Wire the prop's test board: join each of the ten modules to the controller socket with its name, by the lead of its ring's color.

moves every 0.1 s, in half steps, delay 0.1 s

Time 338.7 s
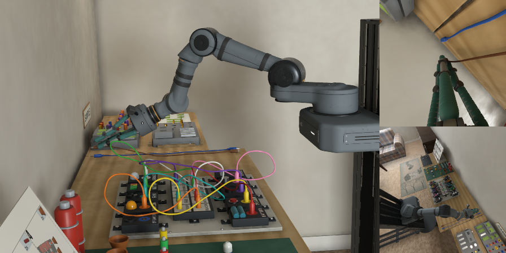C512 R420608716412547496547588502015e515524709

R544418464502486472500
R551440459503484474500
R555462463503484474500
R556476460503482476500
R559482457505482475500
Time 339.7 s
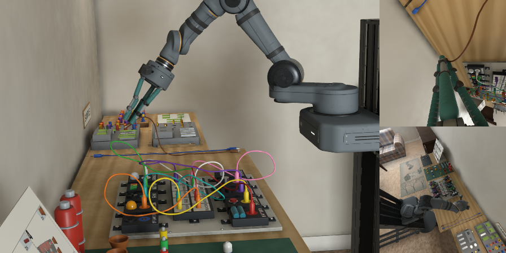C512 R452588692449583479577555531014e538495694

R577494445515478468500
R577494445515478468500
R577496445516478469500
R579498444517476471500
R578500442517476471500
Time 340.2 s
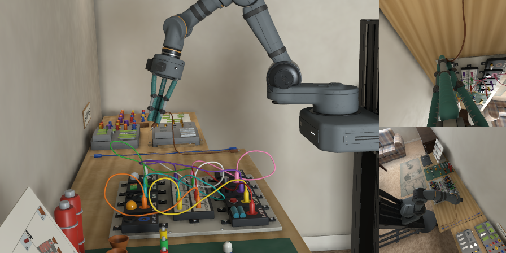C512 R472586677476596485579529554014e543490681

R578504442519478472500
R579508444520478474500
R578508442520476474500
R579510444523476475500
R578512442524478477500
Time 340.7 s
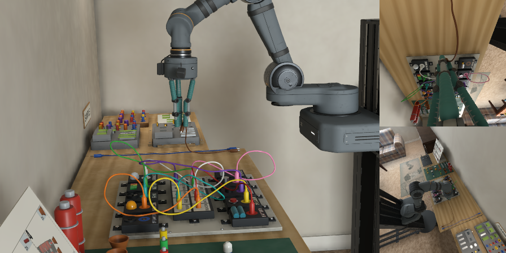C512 R493587661500600501569500573014e546488667

R578512442524478477500
R579512444525478478500
R579516444526478480500
R578522442525478483500
R570540449521482485500
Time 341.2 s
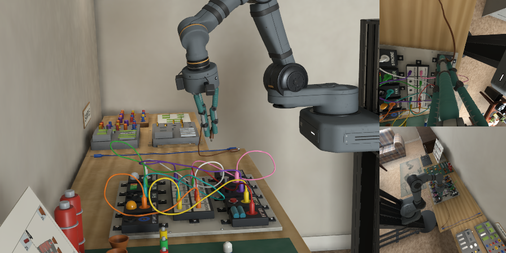C512 R515592645515595526550470582014e548489649

R558560459515486490500
R539564471506492495500
R525558483501498497500
R513544491
R506530495498500501500
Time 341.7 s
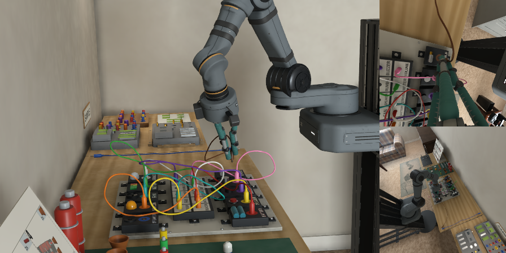C512 R525607638518592535542461582014e542494635

R504514498
R502504499
hold
hold
hold
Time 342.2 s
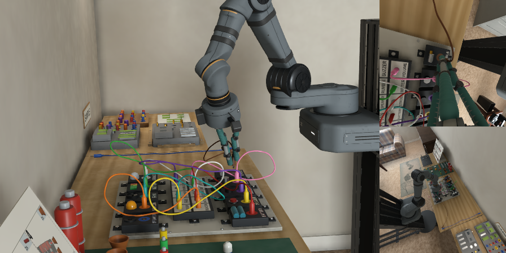C512 R526609638518592535542461582014e541495634

hold
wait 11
R497512499504500500500
R495522498507500501500
R496518497
R500510500
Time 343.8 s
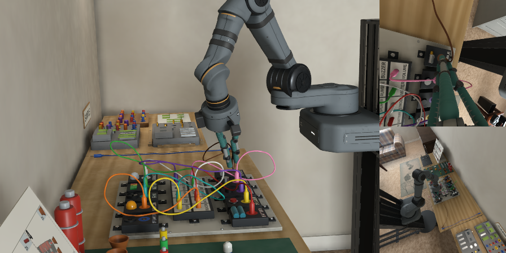C512 R525612638518591538542458580014e539497631

R501508502
R501508502
R500506500
R500506500
R500506500500500500500
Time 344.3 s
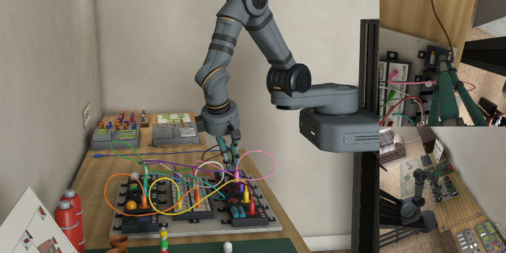C512 R525614638517591538542458580014e538498630

hold
hold
hold
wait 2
R500512500
R500518500
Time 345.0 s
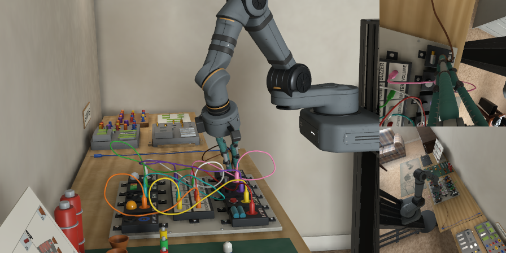C512 R525615638517591538542458580014e537498629

R500516500
hold
R501508502
hold
hold
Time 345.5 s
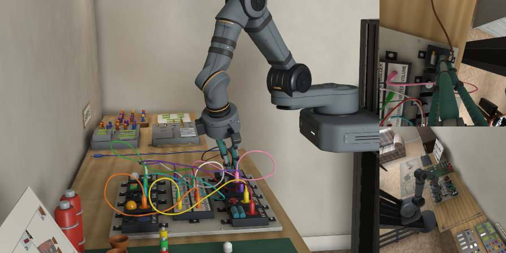C512 R525616638517591538542458580014e537499629

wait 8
R500504500
R500500500
R500498500
hold
hold
hold
hold
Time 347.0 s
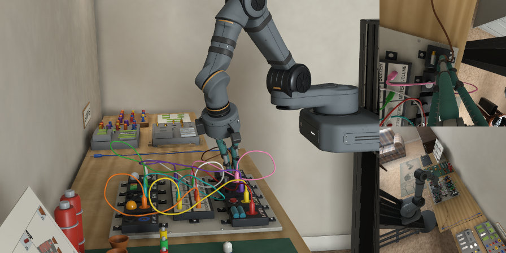C512 R525616638517591538542459581015e537499629

hold
R500498500500500500510
R500498500500500500508
hold
hold
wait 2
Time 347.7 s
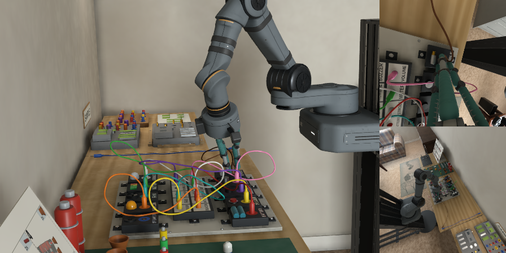C512 R525615638517591538542459581023e537498630

R495478491500496496500
R490452480498494492500
R486430473499488489500
R485418474500482487500
R486422485500478482500
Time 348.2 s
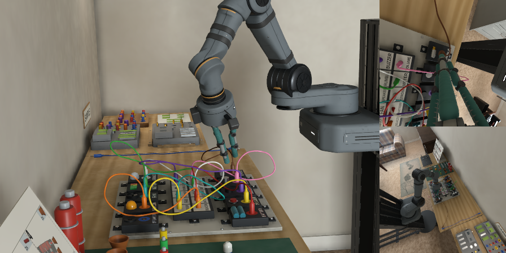C512 R522601633521590538531457585023e541495632

R486438503501474479500
R489464523500472478500
R493484535497472477500
R495494543496472475500
R494498546496472475500
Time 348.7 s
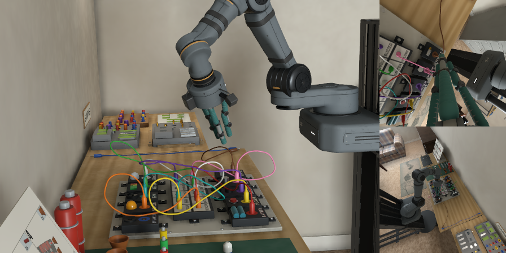C512 R520592639528586543499456590023e539495635

R494500546494472476500
R494500546494474476500
R495498547494474476500
R494498546492476475500
R496498545490476476500
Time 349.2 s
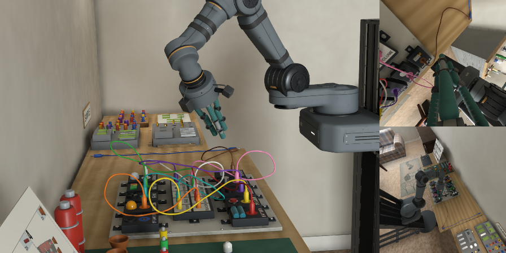C512 R518591652537581545467466588023e533497641

R494500546490476476500
R495500547489476474500
R494502546489478474500
R495502547487478475500
R495502547485478474500
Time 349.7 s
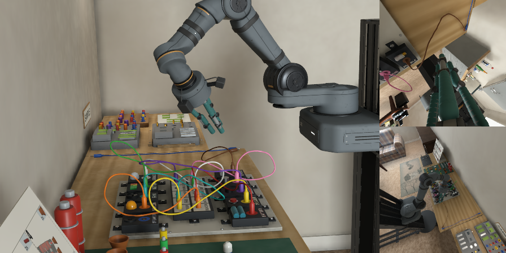C512 R517592665545577546442487580023e527500648

R493504548485480474500
R493506548483480475500
R492508547481480476500
R493508548481482476500
R493508548481482476500
